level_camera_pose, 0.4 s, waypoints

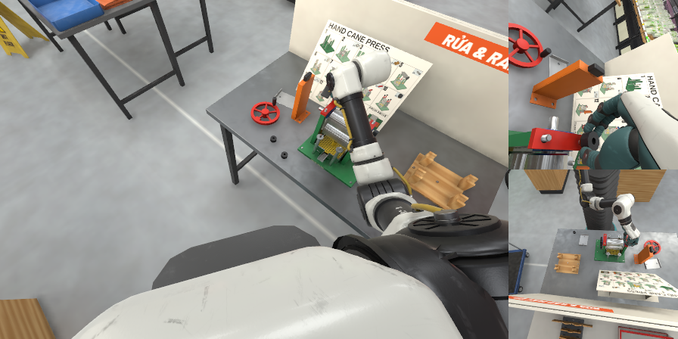R 280 519 571, 29 95 12, -35 -2 94, 18, tips 15 31 124, 24 62 124, 7 65 125, -10 43 56, -22 41 51. Base. Camera 733, 0 87 49, 100 0 0
R570630393529595512465498594018t500500500i500500500m500500500r500500500l500500500 B500500500

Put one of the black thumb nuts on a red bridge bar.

R570630394528595487544499590003t503529488i498486495m499485494l501499501
